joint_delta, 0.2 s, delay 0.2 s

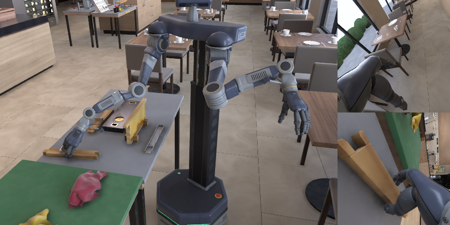R joints 3 41 28 32 13 -30 -87, 684 -312 21, 30 -40 -86, 80 60 0, 60, tips 15 11 124, 24 85 125, 6 85 125, -10 40 66, -21 39 59. L joints 37 76 72 100 -35 -98 -61, 215 659 361, 14 3 -99, -49 -86 -10, 96, tips 15 12 123, 21 -106 124, 4 -106 125, -13 -107 122, -28 -104 102. Torso joints 667. Base. Camera 1295 1019 963, -64 -61 -46, -68 73 -1

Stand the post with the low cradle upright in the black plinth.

R501501502495502505503502t500500500i500499500m500499500r500500501l500500500 B500500500
